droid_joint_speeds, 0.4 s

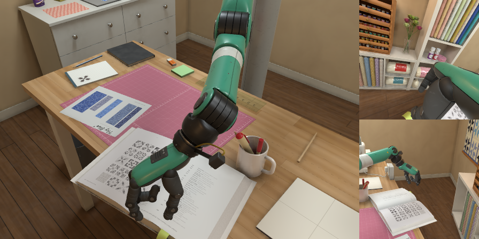R joints -31 61 32 -36 -71 83, 874 358 1012, 20 15 -97, 74 -67 5, 26, tips 21 27 153, 22 91 155, 9 54 90. Camera 1096 665 1583, -55 -55 -63, -70 71 -1

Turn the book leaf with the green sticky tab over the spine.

[-0.02, 0.06, 0.00, 0.05, 0.26, 0.07, 0.78, 0.000, 0.000, 0.000, 0.002, -0.003, 0.001, 0.000, -0.001, 0.002]
